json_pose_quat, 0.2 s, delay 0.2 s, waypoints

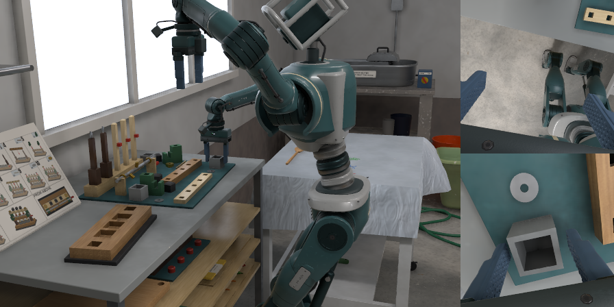R 449 -253 41, 0 0 -100, 100 -1 0, 64. L 299 297 419, 0 0 -100, 0 -100 0, 110. Base. Camera -304 1637 613, 33 -91 -26, -94 -34 -2
{"right": {"position": [0.449, -0.253, 0.041], "rotation": [0.001, 0.711, 0.703, 0.001], "gripper": 0.064}, "left": {"position": [0.299, 0.297, 0.419], "rotation": [0.000, -1.000, 0.000, 0.000], "gripper": 0.110}, "base": [0.000, 0.000, 0.000]}

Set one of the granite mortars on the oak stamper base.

{"right": {"position": [0.449, -0.252, 0.042], "rotation": [-0.003, 0.709, 0.705, 0.000], "gripper": 0.035}, "left": {"position": [0.300, 0.297, 0.420]}}
